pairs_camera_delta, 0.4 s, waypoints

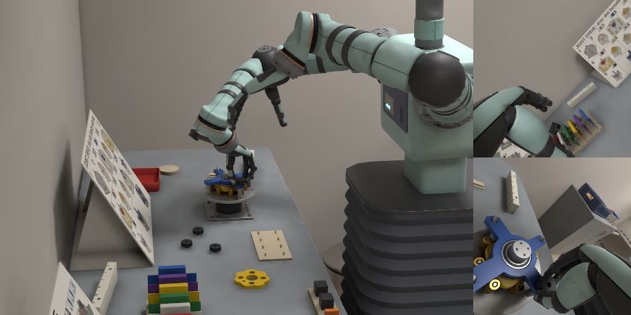R 8 57 2041, 0 94 33, 78 -21 60, 20, tips 15 23 104, 17 56 105, 3 55 105. L 41 -68 1533, 0 94 34, 99 -3 11, 81, tips 13 10 103, 18 -89 104, 3 -90 105. Base. Camera 859, 0 -94 -34

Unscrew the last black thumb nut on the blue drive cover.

R: position x=+2 y=+0 z=-2 rotation rx=+0.4 ry=-23.7 rz=-8.1 grip=-15 thumb thumb_x=-2 thumb_y=+27 thumb_z=-11 index index_x=-1 index_y=-17 index_z=-6 middle middle_x=+1 middle_y=-8 middle_z=-3 | L: position x=+0 y=+0 z=+0 rotation rx=+0.0 ry=+0.0 rz=+0.1 | base forward=+0 left=+0 turn_left=+0.0
